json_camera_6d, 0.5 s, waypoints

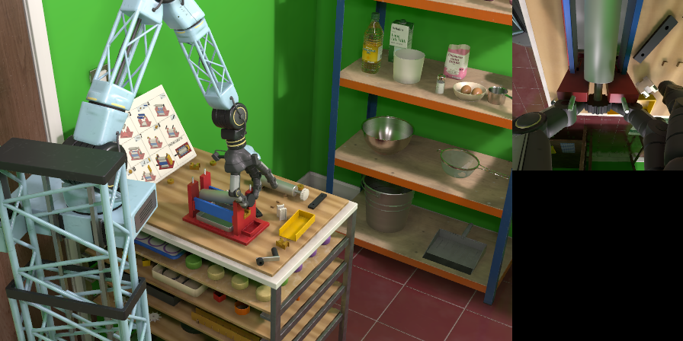R -21 83 2207, 21 89 40, 55 -45 71, 35, tips 0 -30 175, 30 95 176, 0 28 178, -30 98 175. Base. Camera 1347, 0 -86 -51
{"arm": {"position": [-0.021, 0.083, 2.207], "rotation": [-0.810, -0.076, 0.582, 0.549, -0.447, 0.706], "gripper": 0.035, "thumb": [0.000, -0.030, 0.175], "index": [0.030, 0.095, 0.176], "middle": [0.000, 0.028, 0.178], "ring": [-0.030, 0.098, 0.175]}, "base": [0.000, 0.000, 0.000]}

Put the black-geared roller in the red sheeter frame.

{"arm": {"position": [-0.019, 0.107, 2.220], "rotation": [-0.822, -0.195, 0.536, 0.560, -0.448, 0.697], "gripper": 0.020, "thumb": [0.000, -0.014, 0.170], "index": [0.030, 0.095, 0.176], "middle": [0.000, 0.002, 0.168], "ring": [-0.030, 0.096, 0.176]}, "base": [0.000, 0.000, 0.000]}
